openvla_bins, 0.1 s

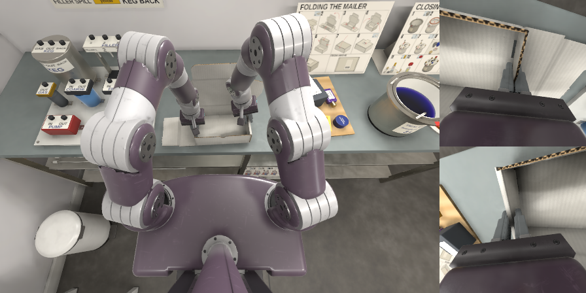R 122 -117 798, 28 38 88, -96 17 23, 14. L -108 -80 832, 0 40 92, -100 6 -2, 6. Base. Head 0 66. Camera 745, 0 -41 -91

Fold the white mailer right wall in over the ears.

128 128 128 128 129 128 0 128 128 128 128 128 128 0 128 128 128 128 128
